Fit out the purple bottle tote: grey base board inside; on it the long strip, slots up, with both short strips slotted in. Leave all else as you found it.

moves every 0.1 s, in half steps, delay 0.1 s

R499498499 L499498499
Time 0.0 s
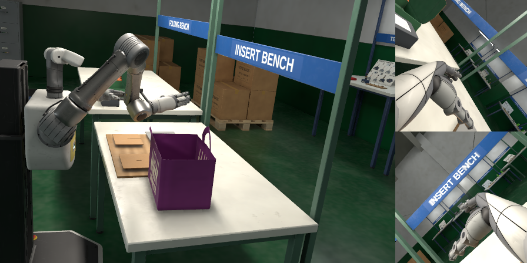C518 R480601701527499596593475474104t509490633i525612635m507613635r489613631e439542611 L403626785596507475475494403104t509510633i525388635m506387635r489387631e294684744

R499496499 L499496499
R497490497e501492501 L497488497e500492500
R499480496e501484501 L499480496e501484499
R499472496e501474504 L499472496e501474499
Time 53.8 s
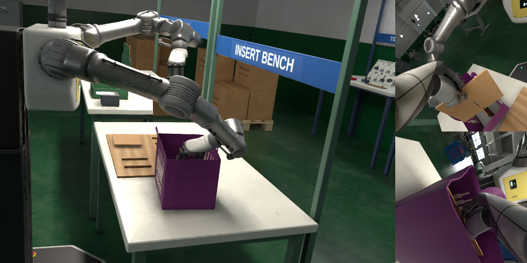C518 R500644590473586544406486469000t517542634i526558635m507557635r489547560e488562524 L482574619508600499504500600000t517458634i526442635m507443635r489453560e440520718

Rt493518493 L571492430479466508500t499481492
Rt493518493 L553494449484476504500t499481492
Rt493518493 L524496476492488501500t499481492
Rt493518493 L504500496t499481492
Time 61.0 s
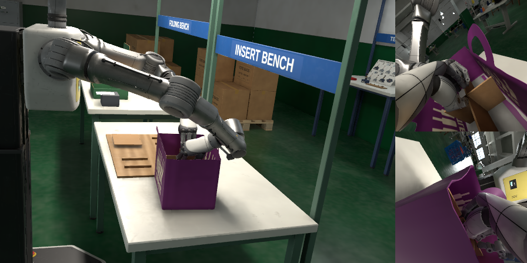C518 R500644590473586544406486469000t517542634i526558635m507558635r489547560e488562523 L496634606505598483485518597023t515470634i526430635m506430635r489456571e447566708

L494408526502508498500t499506500i500494500m500494500
Ri500501500m500501500 L490408543506514497500i500494500
Rt500499500i500501500m500501500 L488424563509520495500
Rt500498500i500503500m500503500 L487444577509524495500
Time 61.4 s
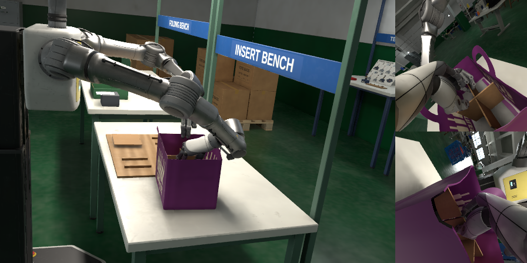C518 R500644590473586544406486469003t517540634i526560635m507559635r489547560e488562523 L495615615506599486495514599035t514475634i526424635m506424635r489456571e445552715

R498500502t499493500i500508500m500507500r500499503 L485468591511528495500
Rt498490500i500510500m500510500r500497506 L480486601513530495500
Rt499493500m500508500r500497507 L478494606513530495500
R496494500r500498507 L472500604513530495500
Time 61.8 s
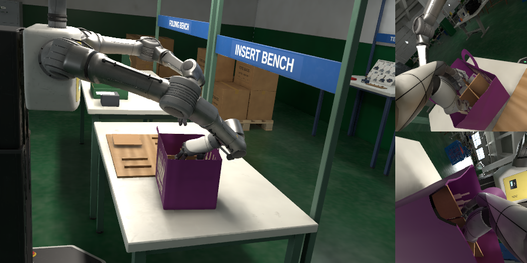C518 R500644590473586544406486469019t516532634i526568635m507568635r489545564e488562524 L492611632508599491513508599035t514476634i526424635m506424635r489456571e440549723

R497472494 L464504599513530495500
R497446486r500500503 L457510590513528495500
R498430480 L446516583512528497500
R498424476r500500501 L436522578512526497500
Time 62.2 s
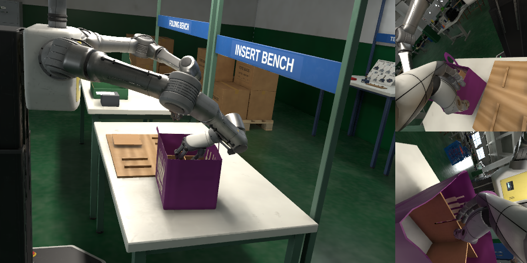C518 R500637589473586544406486469023t515531634i526570635m507570635r489543570e488559521 L485612653512599497534499594035t514476634i526424635m506424635r489456571e431548732

R499412470 L427528571513526495500
R497408464t500498500i499502500m500502500 L420532565511526495500
R500412456496502496500t499495500i499505500m500506500 L414536562510524497500
R503424448493504491500t499494500i500506500m500506500e482442460 L412536562510524497500
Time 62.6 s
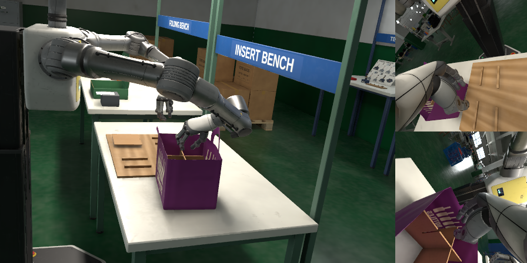C518 R500617580475587543405488470028t515529634i525573635m507573635r489543571e485545510 L468619669516599503552489585035t514476634i526424635m506424635r489456571e416546743

R508442436489508487500e478442460 L412536560510524497500
R513458429488510481500 L412536560510524497500
R516470421484512476500 L412538560510524497500
R518474419482514474500 L412534560510526497500
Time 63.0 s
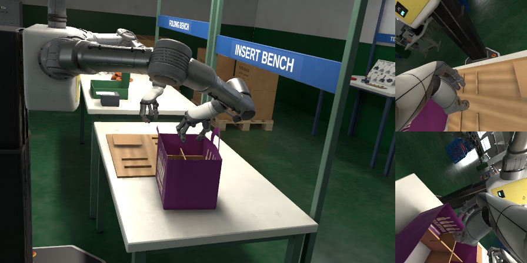C518 R503608568488592538403497476036t514525634i526577635m507577635r489543571e480536501 L452625680520598506564482575035t514476634i526424635m506424635r489456571e406546749

R516480419481514472500 L412536560510524497500
R518478419481514472500 L412536562511524495500
R516478419481516472500 L412536562511524495500
R518480419481516472500 L412536562510524497500
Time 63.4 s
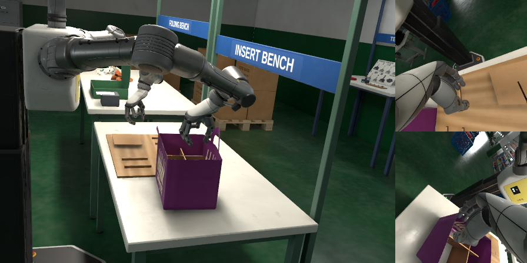C518 R508603550510596525402514486036t514525634i526577635m507577635r489543571e471527490 L434633693526596509575475561035t514476634i526424635m506424635r489456571e390544754

R518480419481514472500 L412536560510524497500
R518480419481514472500 L412536560510524497500
R518480419481516472500e459472470 L414536560510524497500
R515482425483514472500 L414534560511524495500
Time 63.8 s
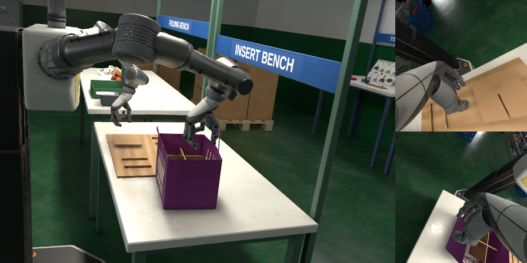C518 R513600532532594510406533494036t514525634i526577635m507577635r489543571e461522481 L417641706531595510583468545035t514476634i526424635m506424635r489456571e374540757

R509488453490508483500 L412534562511524495500
R502496482495504493500 L416532556510522497500
L448520535506514499500
hold
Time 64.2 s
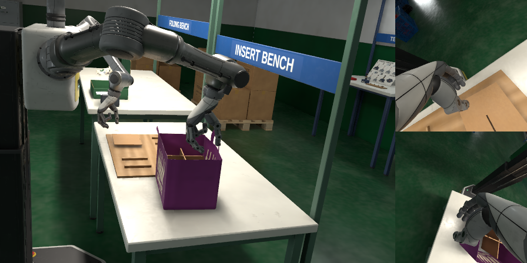C518 R515598524543590502410543496036t514525634i526577635m507577635r489543571e455519477 L400648718536593511588463529035t514476634i526424635m506424635r489456571e360536757

hold
L500498498
hold
R496496500
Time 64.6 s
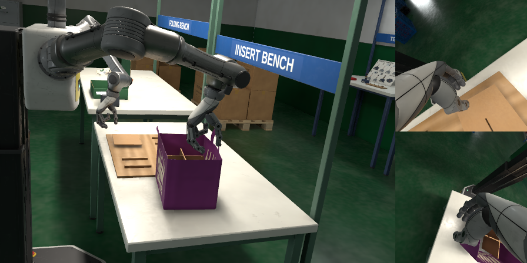C518 R515598524542591502409542496036t514525634i526577635m507577635r489543571e455519477 L399648718536593511589463528035t514476634i526424635m506424635r489456571e358535757

R496496500
R498496500
hold
hold
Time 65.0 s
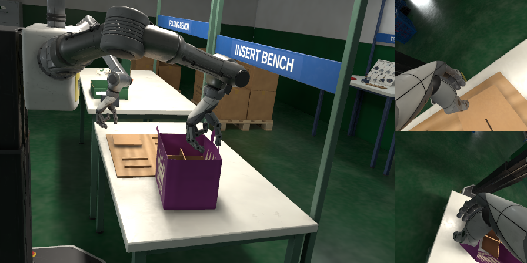C518 R515597524542591502409542496036t514525634i526577635m507577635r489543571e455518477 L399648718536593511589463528035t514476634i526424635m506424635r489456571e358535757

hold
L506528503
L516556504502500498500e544540506
L520568506e548546507
L524562506500500496500e544542502
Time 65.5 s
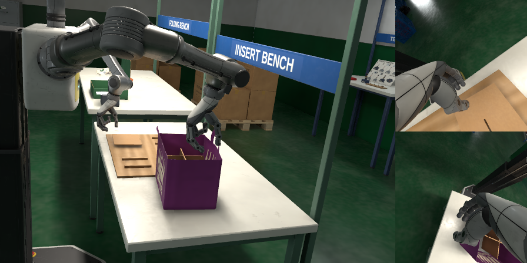C518 R515597524542591502410542496036t514525634i526577635m507577635r489543571e455518477 L401656719536592512588462528035t514476634i526424635m506424635r489456571e365542758

L524550506501500494500e532536501
L527534507503500492500
L533518509503500490500
L537506512503500490500
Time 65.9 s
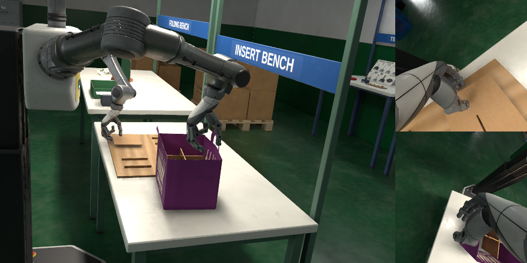C518 R515597524542591502410542496036t514525634i526577635m507577635r489543571e455518477 L407665720539591512587459527035t514476634i526424635m506424635r489456571e370547758

L541500514503500488500
L541498514505500488500
L539496514505500488500
L535496511503500488500
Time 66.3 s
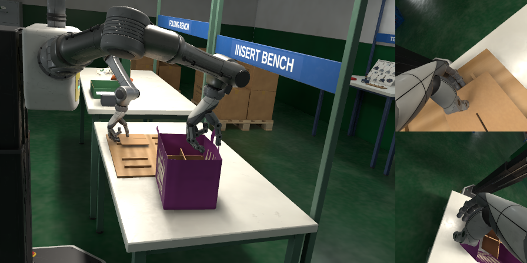C518 R515597524542591502409542496036t514525634i526577635m507577635r489543571e455518477 L417666724547587515583451526035t514476634i526424635m506424635r489456571e372548757

L527498509
L520498506
hold
hold
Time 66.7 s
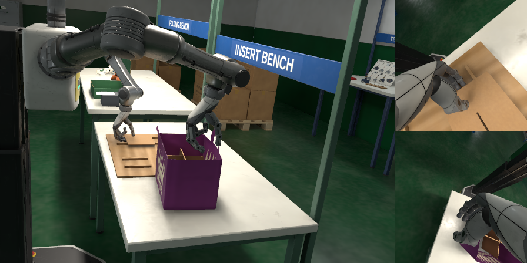C518 R515597524542591502410542496036t514525634i526577635m507577635r489543571e455518477 L422665725550585516581448526035t514476634i526424635m506424635r489456571e373549757

L496498498
L492498497
hold
hold
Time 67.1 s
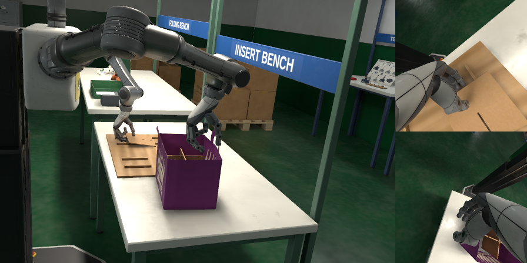C518 R515597524542591502409542496036t514525634i526577635m507577635r489543571e455518477 L422665725550585516581447526035t514476634i526424635m506424635r489456571e373549757

hold
L502500502503498492500t501496500i500502500m500503500
L508500505505498484500i499500500m500501500
R496498500 L508500505506498480500t501490498i499503500m500503499r500500499
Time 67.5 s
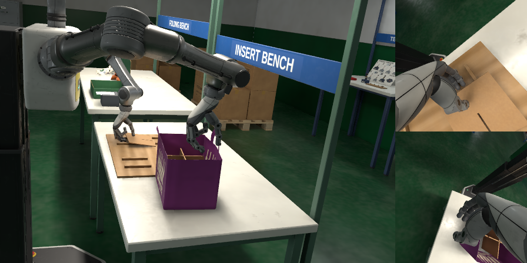C518 R515597524542591502409542496036t514525634i526577635m507577635r489543571e455518477 L422665726553583517579444526032t515474634i526425635m506425635r489456571e372549757

L508500505506498482500t500499500i500502500m500502500r500500501
L504498502503500488500t500497499i500501500r500501500
Lt500492498i500503499m500504499r500500498
Lt500502500i500499500m500499500r500501500
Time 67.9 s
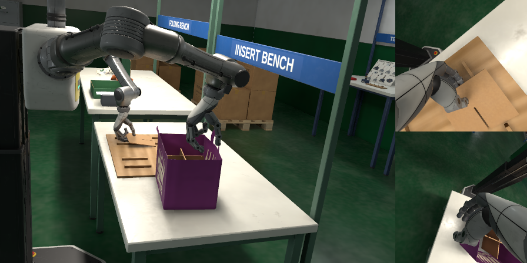C518 R515597524542591502410542496036t514525634i526577635m507577635r489543571e455518477 L424665727561577520573436524026t515469634i525426635m506427635r489456571e371549758

Lt500498500i500502500m500502500r500500499
Lt499505502i500498501m500500501r500500502
Lt500499501i500503500m500504500
Lt500498501i500504501m500504501r500500501
Lt501496500i500504500m500505500
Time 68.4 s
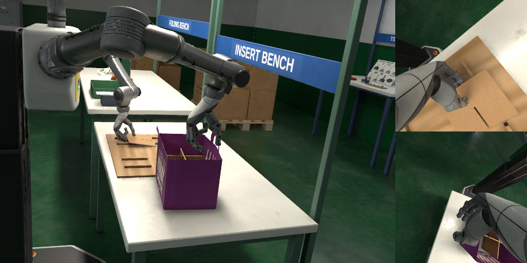C518 R515597524542591502409542496036t514525634i526577635m507577635r489543571e455518477 L424665726561577520573436524022t516468634i525428635m506430635r489457572e370549758

Lt501496500i500505500m500505500
Lt501496500i500506500m500506500
Lt501496500m500505500
Lt501496500i500505500m500505500
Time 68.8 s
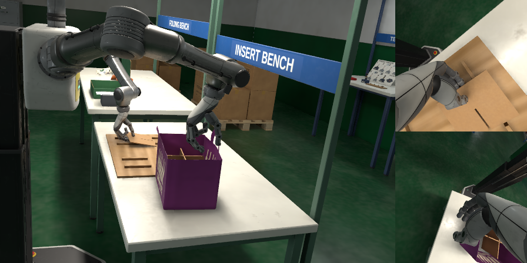C518 R515597524542591502409542496036t514525634i526577635m507577635r489543571e455518477 L424665726561577520573436524012t516463634i525434636m506436636r489457571e370549758

Lt501496500i500506500m500506500
Lt500501500i500506500m500501500
Lt500495498i500503498m500502498
Lt501487495i499505497m500505496r500499497
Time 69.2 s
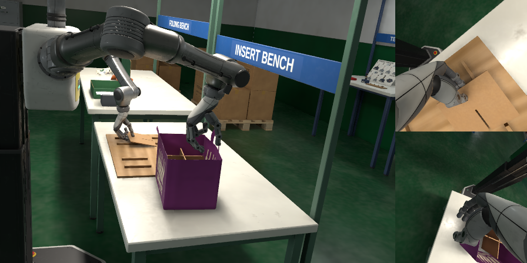C518 R515597524542591502410542496036t514525634i526577635m507577635r489543571e455518477 L424665726561577520573436524006t516462635i526439636m507440636r489457571e370548758

L500500500t502479493i498507497m500508496r500500497
L498496500t502480493i498508497m499509496r500500497
L494480497t502481493r500500497
L490460495500498502500t502482493r500500497
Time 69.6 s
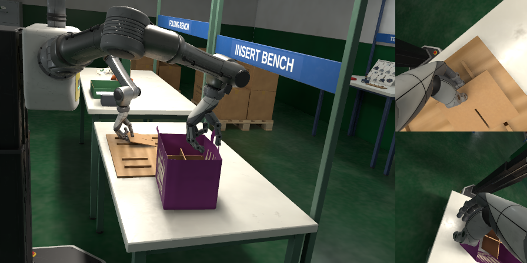C518 R515597524542591502409542496036t514525634i526577635m507577635r489543571e455518477 L424665727561576520572435524002t517459634i525439635m507440635r489457568e370548758

L491436489496492504500t501482493r500500497
L492416481491484505500t501482493r500499497
L495402471487478507500t501483494m500508496r500499497
L499398464485474509500t501483494r500499497
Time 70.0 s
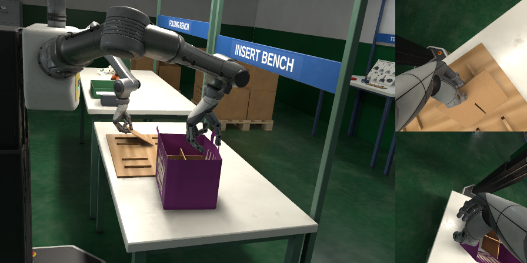C518 R515597524542591502410542496036t514525634i526577635m507577635r489543571e455518477 L422650724558579522572439532000t517458633i525441634m506443634r489456564e363538757

L510402455485474509500t501483493e497458494
L521410448485476509500t501482493r500499498
L534420437487478507500t501482493i499507498
L543426426487480507500t501483493r500498499
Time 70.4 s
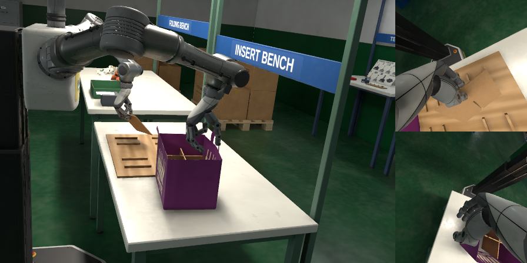C518 R515597524542591502410542496036t514525634i526577635m507577635r489543571e455518477 L424633715549584523569446549000t517457634i525441634m506443634r489455561e363532756

L550430420487480507500t501483493
L552434421487480505500t501482493m500506498
L554434419487480505500t500482493
L552434419487480507500t500482493
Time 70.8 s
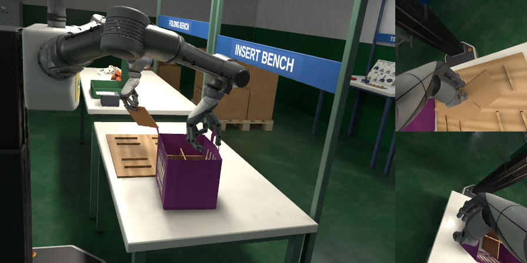C518 R515597524542591502409542496036t514525634i526577635m507577635r489543571e455518477 L433618700542588522563454563000t517458634i525442635m507443634r489453560e374532756

L552434419487480507500t500482493e586496482
L552434419487480505500t500482493
L550434418487480505500t500482493
L550434418487480505500t500482493
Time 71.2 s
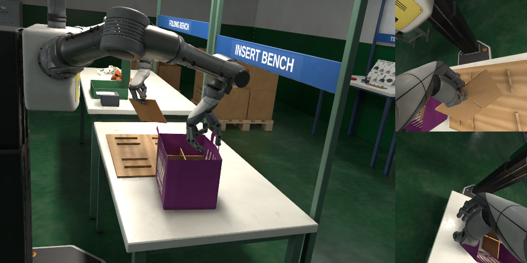C518 R515597524542591502409542496036t514525634i526577635m507577635r489543571e455519477 L446603681533592520554464576000t517458634i525442635m507443634r489453560e396531751

L550434420487480505500t500482493
L550434422487482505500t500482493
L550438422487482505500t500482493
L550442420487480505500t500482493
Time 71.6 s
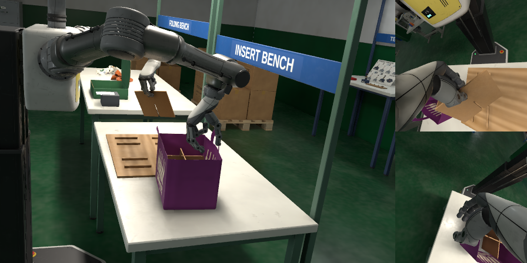C518 R515597524542591502409542496036t514525634i526577635m507577635r489543571e455519477 L455591666527595517545472585000t517458634i525442635m507443634r489453560e408529746

L548446418487480505500t500482493e569480452
L550452416485480505500t500482493
L550460414485478505500t500482493
L551468412485478505500t500482493
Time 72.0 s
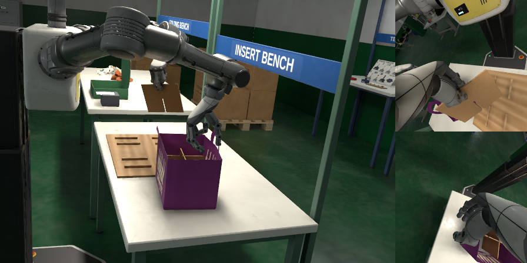C518 R515597524542591502410542496036t514525634i526577635m507577635r489543571e455518477 L466580648520597512533482593000t517458634i525442635m507443634r489453560e423525736

L551476410485478505500t500482493
L551482408485476505500t500482492
L551490406485476507500t500482492
L551494404485476507500t500482492
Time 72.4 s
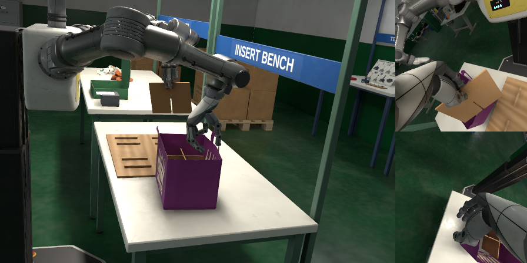C518 R515597524542591502409542496036t514525634i526577635m507577635r489543571e455518477 L478574626512599505515493599000t517458634i525442635m507443634r489453560e439524720

L553496405484476504500t500482493
L553494405484474504500t500482493
L551494406485474505500t500482493
L551496404485476505500t500482493
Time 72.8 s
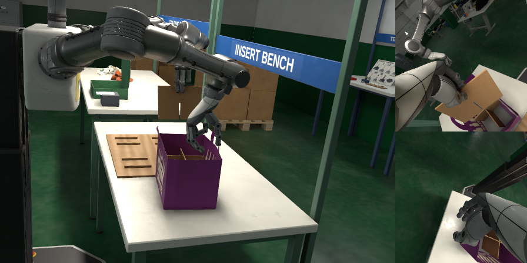C518 R515597524542591502409542496036t514525634i526577635m507577635r489543571e455518477 L490573605506600496497504600000t517458633i525442635m507443634r489453560e450525705

L551496404484476504500t500482493
L549496412485476505500t499482493
L531498447490484501500t499482493
L510498481t499482493
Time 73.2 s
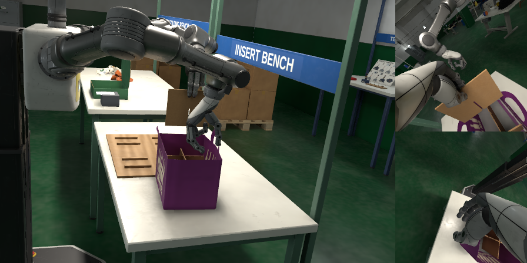C518 R515598524542591502409542496036t514525634i526577635m507577635r489543571e455518477 L499573587502599489482511598000t517458634i525442635m507443634r489453560e455526692

Lt499482493
Lt499482493m499505498
Lt499482493
Lt499481492m499506497
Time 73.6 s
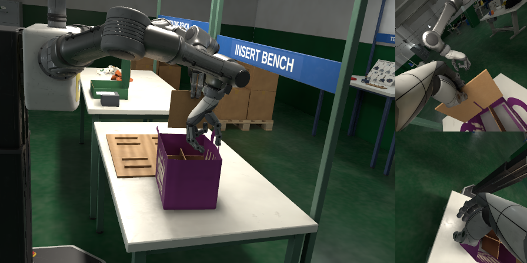C518 R515597524542591502410542496036t514525634i526577635m507577635r489543571e455518477 L501572584503599487479514597000t517458634i525442635m507443635r489453560e456526691

L498516504498504498500t499481492
L497546510492514495500t499481492i498507497
L499574512490516495500t499481493m500506498
L499588508t499481493
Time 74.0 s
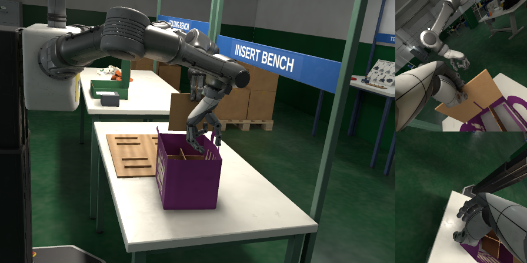C518 R515597523542591502410542496036t514525634i526577635m507577635r489543571e455518477 L501577584504599484484516597000t517458634i525442635m506443634r489453560e456531692

L498594502t499481493
L496594500t499481492
L496588500t499481492
L496578502t499481492
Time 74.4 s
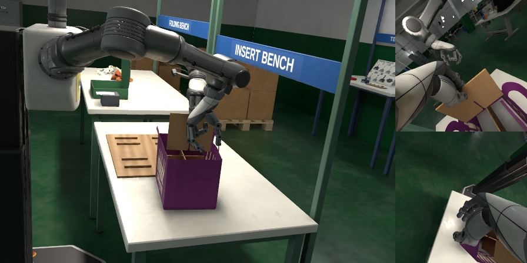C518 R515597524542591502409542496036t514525634i526577635m507577635r489543571e455518477 L501596585504598482488519597000t517457634i525441635m507443635r489453560e457546693

L496568504t499482492
L498560504500500500500t498482492
L498556502t498482492
L496554500t498481493
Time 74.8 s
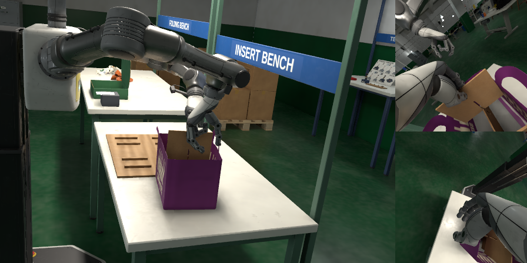C518 R515597524542591502409542496036t514525634i526577635m507577635r489543571e455518477 L501613585503598482488518598000t517457634i525441635m507443635r489453560e456558692

L498542502t498481493
Lt498481493
L496502502t498481492
Lt498481492
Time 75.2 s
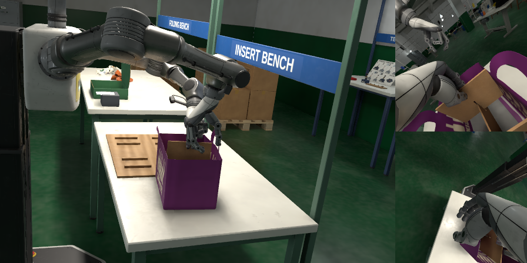C518 R515598524542591502409542496036t514525634i526577635m507577635r489543571e455518477 L501621585504598482488518598000t517457634i525441635m507443635r489453560e456562691

Lt498481492
Lt498482493
L498498502t498482493
L498504502502502498500t497482493
L496512500502502496500t497481492i499507498
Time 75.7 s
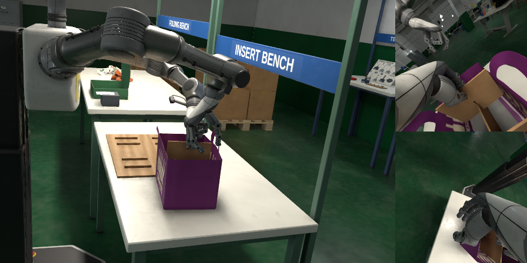C518 R515597524542591502409542496036t514525634i526577635m507577635r489543571e455518477 L501621585504598482488518598000t517457634i525441635m507443635r489453560e456562691

L496520500500502496500t497481492
L496524500t497482492
L498524502t497482492
L498526502t497482492
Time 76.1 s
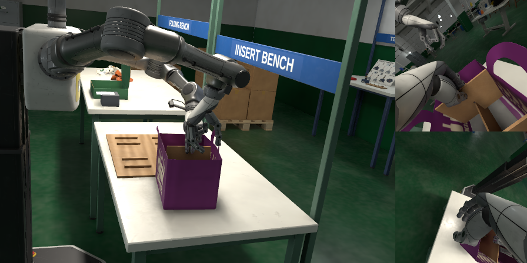C518 R515597524542591502409542496036t514525634i526577635m507577635r489543571e455518477 L501625585505598483490518598000t517457634i525441635m507443635r489453560e455564691

L498528502t497481492
L498530502t497482493
L498532502t497482493
L496530502t497486495i499505498m500505498
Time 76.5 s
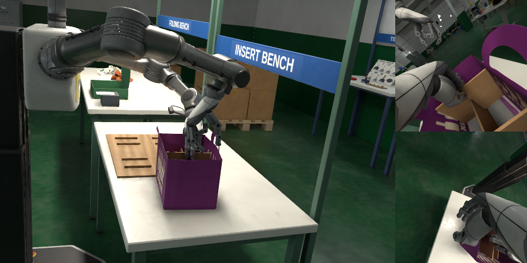C518 R515597524542591502409542496036t514525634i526577635m507577635r489543571e455518477 L501632585505598483490518598000t517457634i525441635m507443635r489453560e455569690

L496518502t499495498i500502499m500502499
Lt500500499i500499500m500499500
Lt500501500
Li500499500m500499500
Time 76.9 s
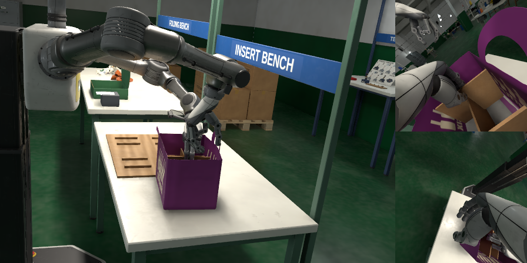C518 R515597524542591502410542496036t514525634i526577635m507577635r489543571e455518477 L501635585505598483490518598001t517459633i525440635m507442635r489453560e454572689

Lt500501500i500499500m500499500
Lt500503500i500497500m500497500
Lt499508500i500493500m500492500r500501503
Lt498512501i500492500m500490500r500503506
Lt498513501r500503507
